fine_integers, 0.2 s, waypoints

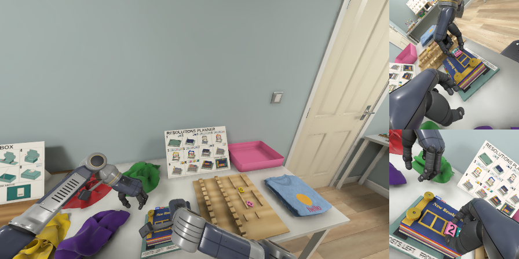R 448 -4 86, 13 13 -98, 99 -1 13, 14, tips 15 27 124, 15 67 125, 6 44 64, -10 42 58, -22 41 52. L 533 150 107, 0 0 -100, 18 98 0, 34, tips 15 -22 124, 23 -71 126, 6 -71 125, -10 -40 66, -22 -39 59. Base. Head -12 24. Camera 124 -19 618, 89 -19 -41, -21 -98 0
44800,-351,8611,22105,22143,2829,1412,1546,2674,12407,1517,6728,12529,635,4446,6430,-991,4150,5763,-2166,4122,5220,53317,15030,10685,-2772,-31264,20,3408,1513,-2222,12434,2330,-7136,12560,585,-7126,12531,-1030,-4011,6588,-2168,-3890,5942,0,0,0,-2101,4197

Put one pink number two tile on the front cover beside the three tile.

44625,-488,8545,22141,22177,2319,0,1614,3482,12252,1615,5941,12343,634,4455,6433,-1042,4107,5828,-2133,4126,5208,53333,15032,10673,-2772,-31264,11,3423,1527,-2211,12433,2328,-7141,12558,582,-7131,12528,-1035,-4007,6582,-2142,-3889,5952,-7,3,0,-2101,4182
